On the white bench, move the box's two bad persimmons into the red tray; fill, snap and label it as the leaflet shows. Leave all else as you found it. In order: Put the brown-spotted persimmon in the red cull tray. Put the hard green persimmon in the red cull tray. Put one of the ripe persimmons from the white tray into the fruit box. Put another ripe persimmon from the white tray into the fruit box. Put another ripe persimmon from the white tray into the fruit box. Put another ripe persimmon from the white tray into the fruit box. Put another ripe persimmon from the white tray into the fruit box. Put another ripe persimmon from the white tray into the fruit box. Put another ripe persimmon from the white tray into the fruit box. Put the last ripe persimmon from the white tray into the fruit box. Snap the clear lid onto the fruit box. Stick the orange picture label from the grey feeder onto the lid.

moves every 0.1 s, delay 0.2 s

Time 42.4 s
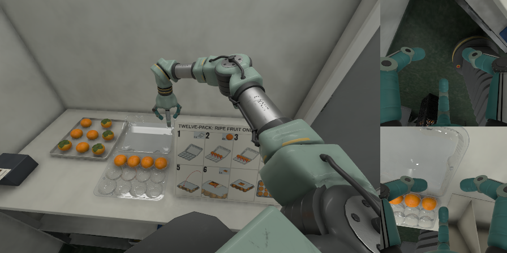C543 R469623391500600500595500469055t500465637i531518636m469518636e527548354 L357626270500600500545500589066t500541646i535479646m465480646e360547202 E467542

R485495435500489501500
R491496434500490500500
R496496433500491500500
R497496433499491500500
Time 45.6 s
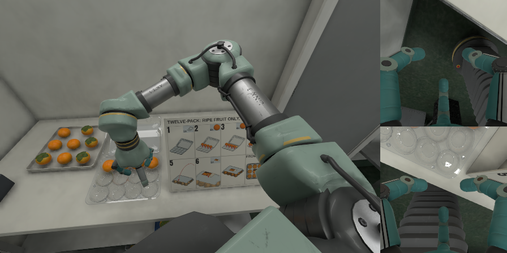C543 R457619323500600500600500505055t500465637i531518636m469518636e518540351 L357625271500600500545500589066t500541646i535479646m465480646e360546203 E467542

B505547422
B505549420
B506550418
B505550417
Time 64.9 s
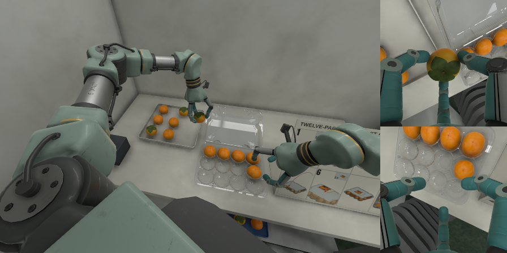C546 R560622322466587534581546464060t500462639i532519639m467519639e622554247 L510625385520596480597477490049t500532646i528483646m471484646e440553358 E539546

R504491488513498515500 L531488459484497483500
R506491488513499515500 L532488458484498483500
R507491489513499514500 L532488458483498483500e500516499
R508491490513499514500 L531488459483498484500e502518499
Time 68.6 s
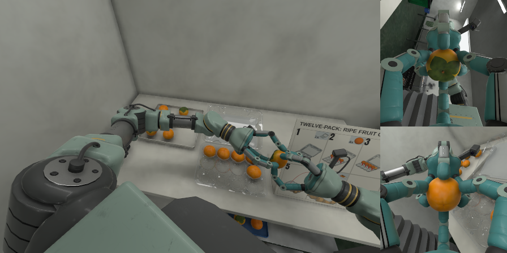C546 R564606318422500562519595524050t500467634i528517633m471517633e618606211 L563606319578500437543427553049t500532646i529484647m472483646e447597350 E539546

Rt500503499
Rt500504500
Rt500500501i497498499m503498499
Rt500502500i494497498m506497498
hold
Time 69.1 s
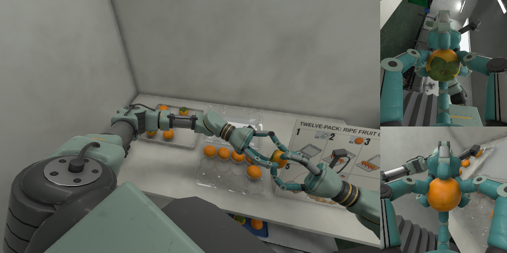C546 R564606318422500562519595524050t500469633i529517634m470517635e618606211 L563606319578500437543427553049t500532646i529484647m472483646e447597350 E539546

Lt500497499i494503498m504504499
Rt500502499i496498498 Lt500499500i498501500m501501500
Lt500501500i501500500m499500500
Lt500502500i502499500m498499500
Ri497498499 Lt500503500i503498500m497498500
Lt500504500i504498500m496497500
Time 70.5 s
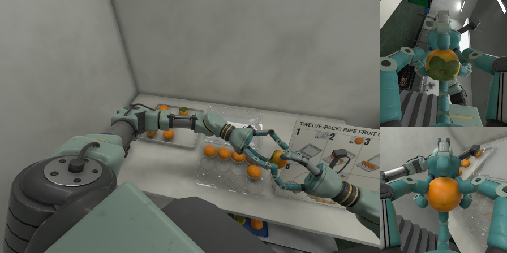C546 R564606318422500562519595524048t500469633i528516634m471516635e618606211 L563606319578500437543427553066t500541646i536479646m465480646e447597350 E539546

R504505487490501489500e519469492 L460505527509501509500
R492507493486502486500 L456507530513502513500
R483509498485502485500 L454509531515503516500
R479509502484502484500 L455509530516503517500
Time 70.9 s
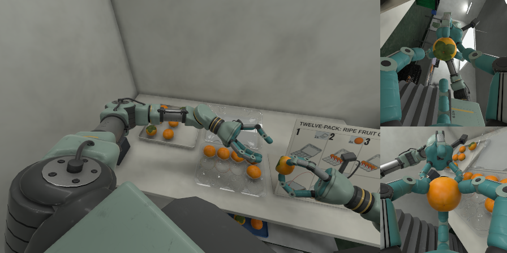C546 R568608314423511562526595516048t500469633i528516634m471516635e622601207 L552608327577510438548426548066t500541646i536479646m465480646e439592351 E539546

R479509503484503483500 L455510530517503517500
R479509504484503483500i498497499m504497498 L456510530517503517500
R480509504484503484500 L456510530517503517500
R480509505483503484500 L456510529516503517500
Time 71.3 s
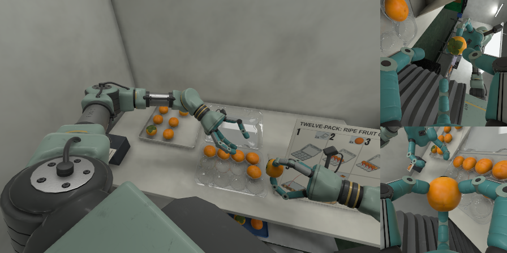C546 R561613314429537560545589497048t500469633i528516634m471516635e629585212 L536613338571537440563430532066t500541646i536479646m465480646e429578353 E539546

R482510507483503483500 L456510529516503516500
R484509509483503483500 L457510528516503516500e490477499
R486510511484503483500 L457510528517503517500
R488510513484503483500 L457509528517503517500
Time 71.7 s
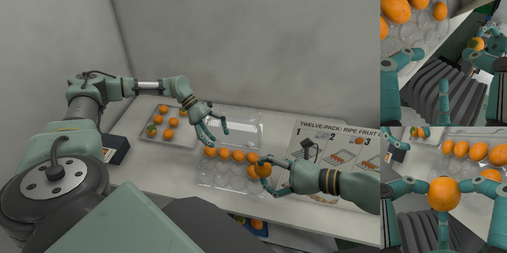C546 R555618316440561552561577479048t500469633i528515634m471516635e630566227 L520618349559561447577439517066t500541646i536479646m465480646e423569352 E539546

R489510514484503483500 L457510528517503517500
R490510515484503483500 L457510528517502517500
R491510517484503483500 L457511528517502517500
R492510518484503484500 L457510528517503517500
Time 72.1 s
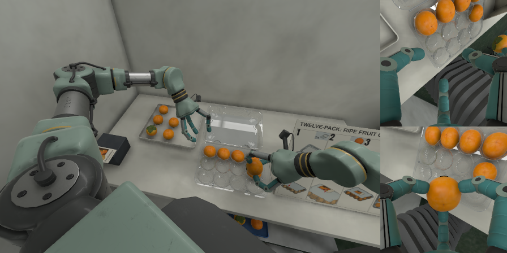C546 R551623321456581540574557464048t500469633i528515634m471516635e623554245 L505623360544580460589454503066t500541646i536479646m465480646e418562350 E539546

R494510520484503484500 L457511528516503517500
R495510521484502483500 L458510528516503517500
R496511521484502483500t500504498m503497499 L459510527516502516500
R495510520485502484500 L462510524515502515500
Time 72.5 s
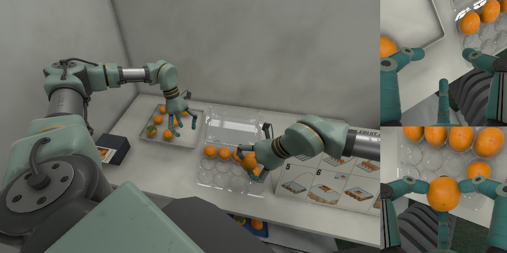C546 R549627328475594523581533452048t500469633i528515634m471516635e610546262 L489627370525594476596473493066t500541646i536479646m465480646e415559349 E539546

R496510518486502486500 L466509521514502514500
R496507514489502488500 L471507518512502512500
R498505510492502491500 L477505514510502510500
L485502509
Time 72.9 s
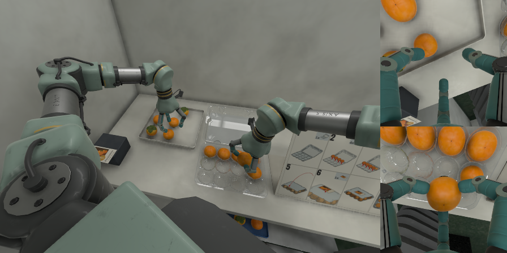C546 R549632334494600505584508446048t500469633i528515634m471516635e592544277 L476632380507599493599492487066t500541646i536479646m465480646e413558347 E539546

R500500501 L493500503503501503500
R500499498500500499500
R500498498
hold
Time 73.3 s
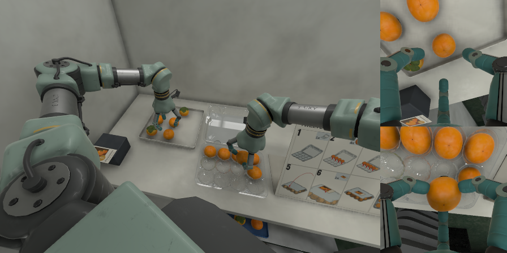C546 R548633336500600500583500445048t500469633i528515634m471516635e584544282 L470633383500600499599499485066t500541646i536479646m465480646e412557347 E539546

hold
hold
L501498498
R501498498
hold
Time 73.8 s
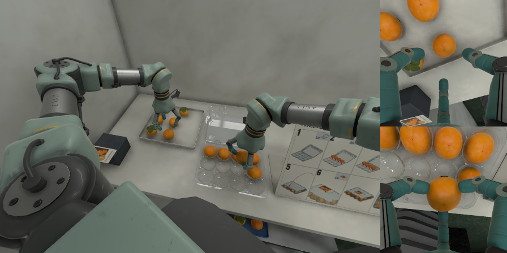C546 R548633336500600500583500445048t500469633i528515634m471516635e583544282 L470633384500600500599500485066t500541646i536479646m465480646e412557347 E539546

L501498498
hold
R500498498
hold
R500506498 L500505499
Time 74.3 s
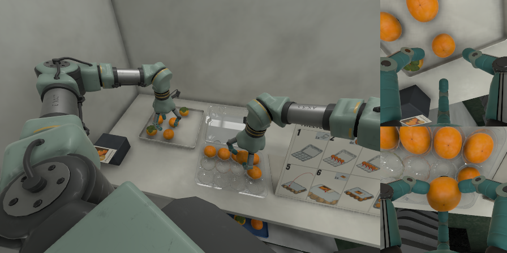C546 R548633336500600500583500445048t500469633i528515634m471516635e583544282 L470633383500600500599500485066t500541646i536479646m465480646e412557347 E539546

R500520497 L501517499
R500534497 L501529499t500499500i499501500m501501500
R501541498 L501536499501500501500t500496500i494504499m506503499e513510507
R501538498 L500534499t500500501i499501500m501500500
R500530498 L501528499t500496499i495503499m505503499
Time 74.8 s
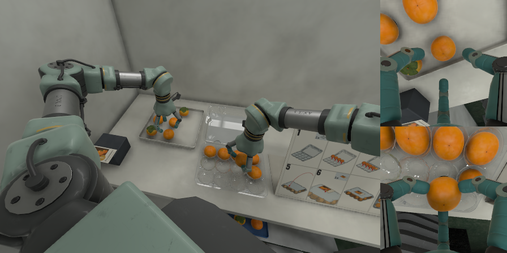C546 R548639336500600500583500445048t500469633i528515634m471516635e583548283 L471638384500600499599500485066t500541646i535479646m465480646e413559348 E539546

R500519498t500502499i499499499m502499499 L500518498t500498500i499501501m501501501
Rt500500499i499500500m501500500 Lt500495500i497502501m503502501
R500501498t500499501i501501502m499501502 Li497502501m503502501
R500497498t500497504i502501504m497501504 Lt500496500i496502500m504502500
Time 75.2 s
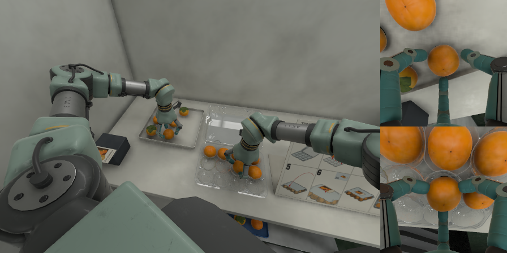C546 R548651336500600500583500445048t500469633i529516634m471516635e582558283 L471650384499600500599501485056t500537646i531482646m469482646e416562349 E539546

R500491498t500497506i503501505m497501505 Lt500496500i495503500m505502500
R500482498t500497504m498501503 Lt500496500i495503500m505502500
R500469498t500498502i502501502m499501501 Lt500496500i500500499m500500499
R500456498t500498500i501501500 Lt500498499i496502498m504503498
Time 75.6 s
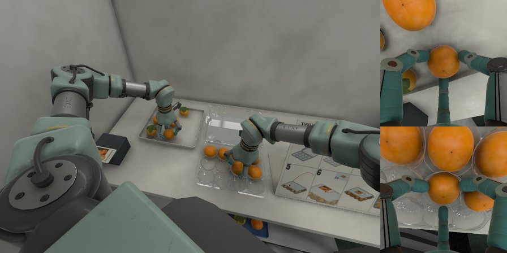C546 R548651336500600500583500445054t500466637i531517638m468517638e582557284 L471650384499600500599501485050t500533646i529484647m472484647e416562349 E539546

R503447494500502500500 Lt500495498i492505497m508505497
R508444486500505500500i500501500m500501500
R516451476500510501500t500498501 L500493498m508504498
R523463465500516501500 L501482498i493504498
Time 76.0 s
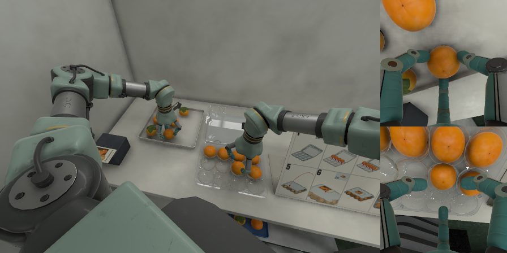C546 R549638336500600500583500444057t500464638i533518639m468518639e584547282 L471650384499600500599501485048t500532646i528484646m472484646e416562349 E539546

R528476458500520501500e533474472 L501467498
R530485455499521500500 L502453498500499500500
R530490454499521500500 L507446493500497500500
R529491454499521500500 L518447486500494500500
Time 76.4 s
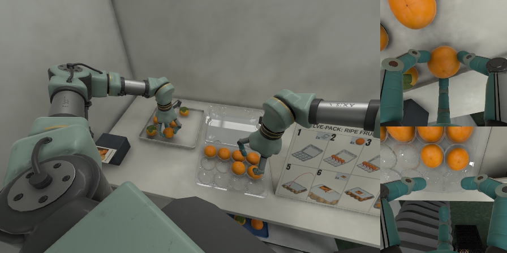C546 R556624326500600501573501432059t500462639i533519639m468519639e594535273 L471645384500600500599501485047t500532646i527485646m473485646e415561348 E539546

R529492456500521500500 L531458477500491500500
R527492458499520500500 L542474469500487500500
R523493465500516500500 L549488464500485500500
R518495472499513500500 L552495462500484500500
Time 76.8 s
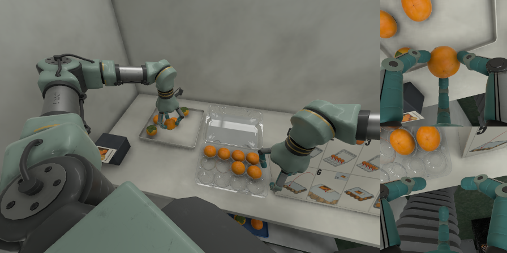C546 R566621311500600500553501415059t500462639i533519639m468519639e606529261 L476628380500600501600500491046t500532646i527485646m473485646e414555348 E539546

R512496481500508500500 L553498461499483500500
L553498461499483500500
L552499461500483500500e550502516
L552499461500484500500
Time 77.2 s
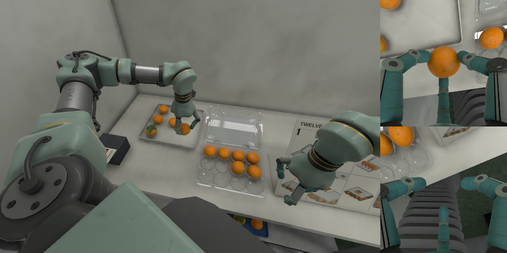C546 R573619301500600500537500407059t500462639i533519639m468519639e613527252 L493625368500600501599500510046t500532646i527485646m473485646e425555354 E539546

L553499461500484499500
L553499460500483499500
L551503462500485499500
R500499498 L546511465500489500500
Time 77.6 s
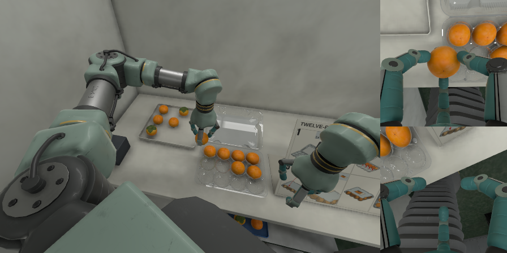C546 R573619300500600500537500407059t500462639i533519639m468519639e613526251 L512625355499600500595501530046t500532646i527485646m473485646e443556358 E539546

L537517472500493500500
L526519479
L516514487
L507507493
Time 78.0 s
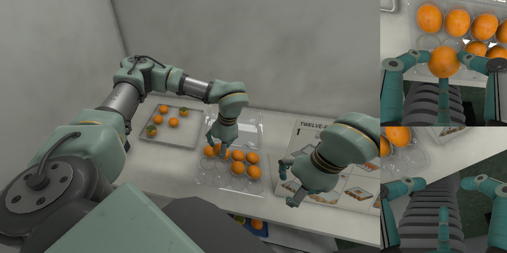C546 R573619300500600500537500407059t500462639i533519639m468519639e613526252 L529630342499600500590501544046t500532646i527485646m473485646e463562360 E539546

hold
hold
hold
hold
